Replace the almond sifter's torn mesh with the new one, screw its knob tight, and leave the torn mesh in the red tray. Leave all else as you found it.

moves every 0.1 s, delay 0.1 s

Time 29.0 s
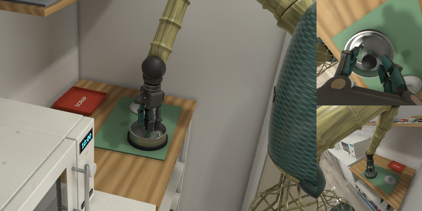C529 R508692568500600500456500590062e549534621

R501499499500551500500
R500500499500552500500
R500500499500552500500e492488477
R499499500500541500460
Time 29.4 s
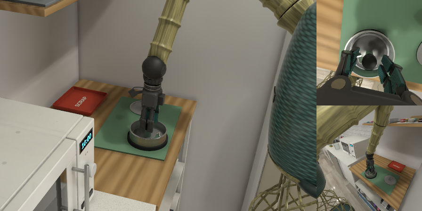C529 R508692568500600500534500594061e546529614

R500499500500521500460e496494489
R501500500500506500460
R501501500500499500460
R500502499500488500490
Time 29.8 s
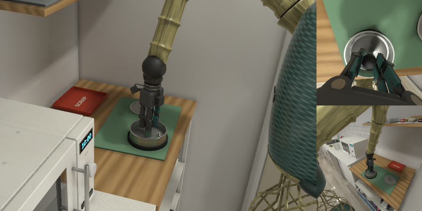C529 R508692568500600500559500581033e545526608

R500502499500468500490e505510516
R500502499500453500490
R500502500500448500500e507514521
R500502500500447500500
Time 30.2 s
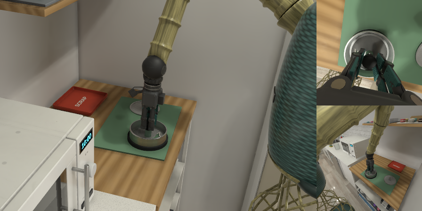C529 R508692568500600500511500599032e547529614

R500502499500447500500
R500502499500447500500
R500502500500448500500e503509510
R500502500501449500500
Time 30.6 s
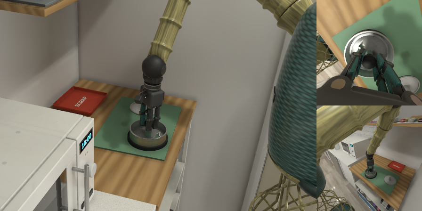C529 R508692568500600500437500577032e550535623

R499502500501450501500
R499502500500450501500
R499502500500450501500
R499502500500450501500
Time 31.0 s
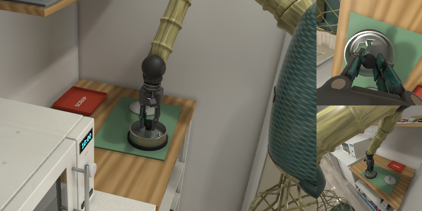C529 R508692568501600500401501513032e551538627

R499503500500449501500
R499503500500449501500e501505504
R499503500500450501500
R499503500500450501500
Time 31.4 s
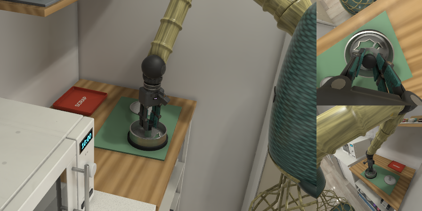C529 R508692568501600500420501441032e552541630

R499503500500449501500
R499503500500449501500
R499503500500450501500
R499503500500450501500
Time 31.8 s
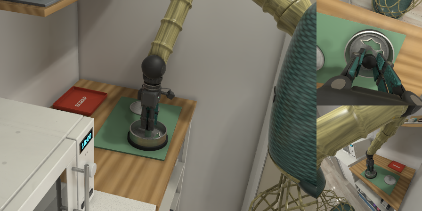C529 R508692568501600500483500401032e553543632

R499503500500450501500
R499503500500464501500
hold
hold
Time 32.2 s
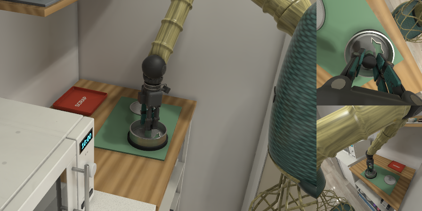C529 R508692568500600500541500409032e554544634

R499503500500499500529
R499503500500503500500
R499503500500521500500
R500500499500540500500
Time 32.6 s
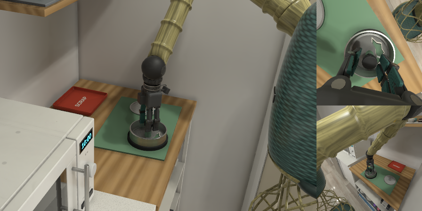C529 R508692568500600500535500406061e554545634

R501498499500548501500
R501499499500549501500e498493495
R500500500499549500500
R499499500499549500500
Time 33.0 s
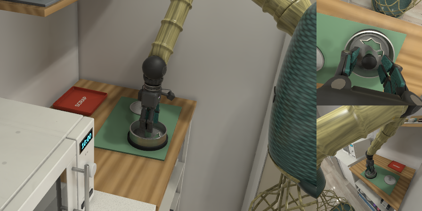C529 R508692568500600500464500407062e553543632

R500499500500549500500
R500499499500549500500e497493493
R500500499499549500500
R500500500499549500500
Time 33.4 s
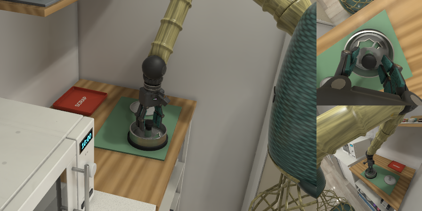C529 R508692568500600500409500458062e552541630

R500500500500549499500
R500499500500549499500
R500499499500549500500e496491490
R501499499500549500500
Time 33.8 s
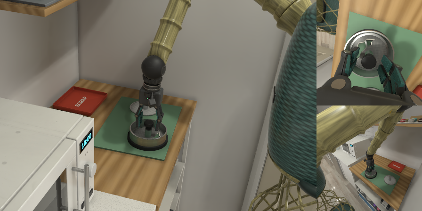C529 R508692568500600500405500532062e551539627

R501500499500549500500
R500500500500550500500
R500500500499551500500
R500499499500551500500e494488484
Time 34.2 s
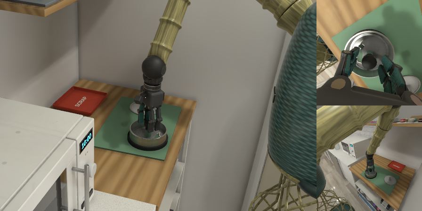C529 R508692568500600500454500589062e549535622

R500499499500551500500
R500499499500551500500
R500500499500552500500
R500500500500544500460e492488479
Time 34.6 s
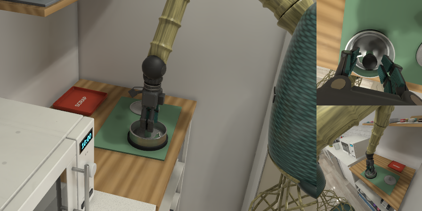C529 R508692568500600500531500595062e547530615

R500499500500523500460
R500500500500506500460
R500501500500500500461
R500502499500490500500
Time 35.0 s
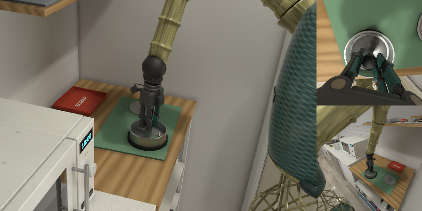C529 R508691568500600500559500581032e545527610

R500502499500470500500
R500502499500454500500e506513520
R500502499500448500500
R500502499500447500500
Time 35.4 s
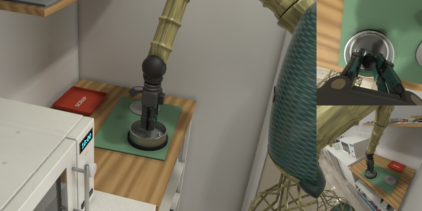C529 R508692568500600500513500599032e547530615

R500502499500447500500e505512516
R500502499500447500500
R500502499500448500500
R500502499500449500500
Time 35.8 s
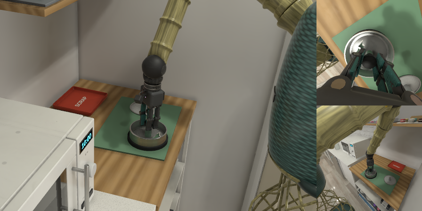C529 R508692568500600500438500579032e550535623

R500502499500449501500
R500502499501450501500e502506506
R500502499501450501500
R500502499500449501500
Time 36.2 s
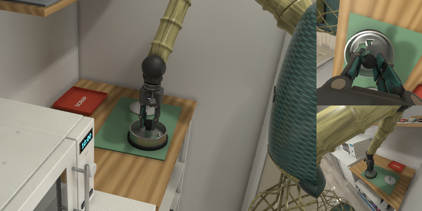C529 R508691568501600500401501515032e551538627

R500502499500449501500
R500502499500450501500
R500502499500450501500
R500502499500449501500e501504503
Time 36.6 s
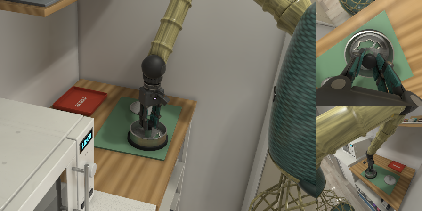C529 R508691568501600500418501442032e553541630

R500502499500449501500
R500502499500450501500
R500502499500450501500
R500502500500449501500
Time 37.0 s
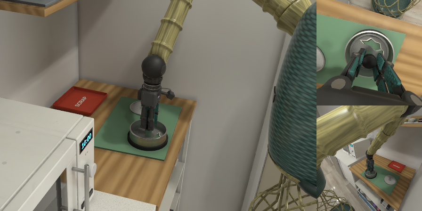C529 R508691568501600500481501402032e553543632

R500502500500450501500
R500502499500463500500
R500502499500483500500
hold
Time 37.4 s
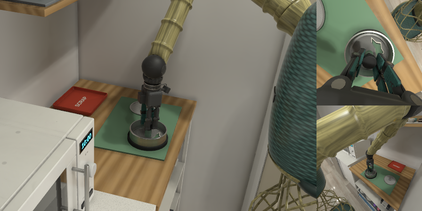C529 R508691568500600500540500408032e554544634

hold
R500502500500500500530
R500502500500504500500
R500501499499521500500
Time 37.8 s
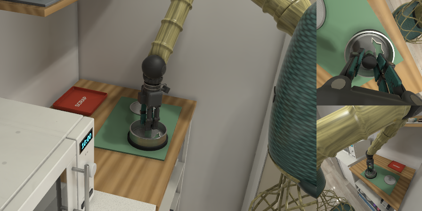C529 R508692568500600500540500408046e554544634

R500500499499539500500
R500500500500547500500
R500499500500549500500
R500499499500550500500
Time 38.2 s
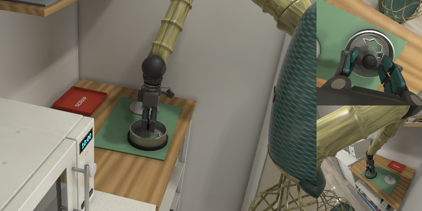C529 R508692568500600500482500402062e554544633

R500500499500549500500
R500500500500549500500
R500499500500549500500
R500499500500549500500
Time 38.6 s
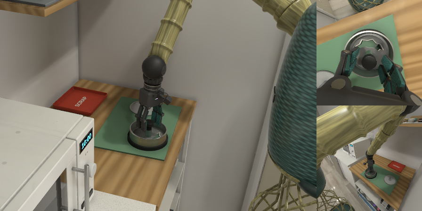C529 R508692568500600500419500441062e553542631

R500500499500549500500e496493492
R500500499499549500500
R500499499499549500500
R500499500500549500500
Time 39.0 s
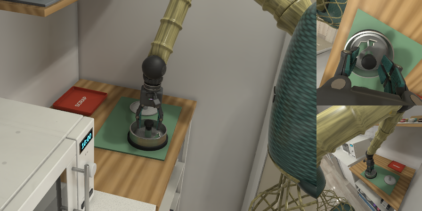C529 R508692568500600500401500513062e552539628

R500499500500549500500e495491489
R500500499500549500500
R500500499500550500500
R500500500499551500500
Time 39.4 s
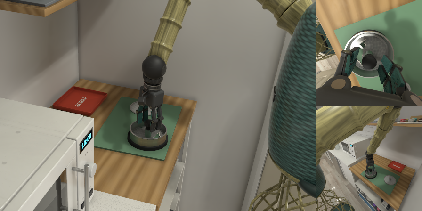C529 R508692568500600500438500578062e550536624

R501499500499551500500e495489485
R500499500500551500500
R500499499500552499500
R500499499500552500500
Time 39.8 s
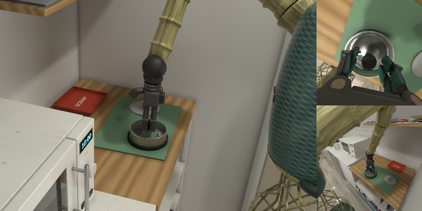C529 R508691568500600500512500599062e548531617

R500500500500543500460
R500500500500523500460
R500500500500507500460
R500501500500500500460
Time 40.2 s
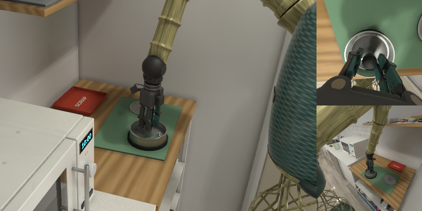C529 R508691568500600500559500581033e546527611

R500501499500490500490
R500501499500469500490
R500501499500453500490e506511518
R500501499500448500500
